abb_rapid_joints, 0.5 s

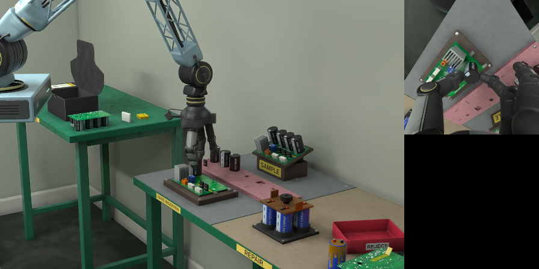R joints 15 45 20 114 -36 27 -37, 656 5 87, 1 -2 -100, 36 93 -2, 29, tips 0 -27 175, 30 98 175, 0 26 177, -30 104 173. Torso joints 592. Base. Camera 537 -2034 748, 6 96 -27, 100 -7 0
MoveAbsJ [15.3,44.8,20.2,113.8,-35.7,27.2,-37.1], vmax, fine, tool0;
g_MoveTo 29.2;
Set_thumb [0.0,-26.6,174.9];
Set_index [30.3,97.6,175.0];
Set_middle [0.0,25.9,177.5];
Set_ring [-30.3,103.8,172.9];
Set_torso [592.5];
Set_base [0.0,0.0,0.0];

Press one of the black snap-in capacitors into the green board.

MoveAbsJ [14.6,45.8,19.5,113.6,-36.2,26.4,-36.6], vmax, fine, tool0;
g_MoveTo 14.5;
Set_thumb [0.0,2.4,162.2];
Set_index [30.3,95.3,176.4];
Set_middle [0.0,-18.7,154.6];
Set_ring [-30.3,108.8,169.5];
